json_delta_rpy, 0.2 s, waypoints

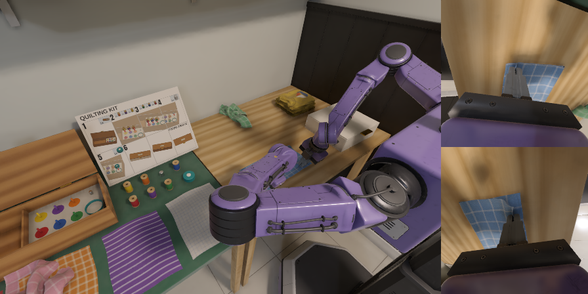R 380 1 21, 26 1 -97, -97 0 -26, 2. L 378 226 21, 26 0 -97, 97 0 26, 2. Base. Camera 11 646 717, 63 -39 -67, -54 -84 -2

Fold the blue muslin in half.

{"right": {"position": {"x": -1.2, "y": 0.0, "z": 1.9}, "rotation": {"roll": -0.1, "pitch": 0.7, "yaw": 0.0}, "grip": 0.38}, "left": {"position": {"x": -0.5, "y": 0.7, "z": 1.9}, "rotation": {"roll": -0.1, "pitch": 0.7, "yaw": 0.0}, "grip": 0.38}, "base": {"forward": 0.1, "left": 0.0, "turn_left": 0.0}}
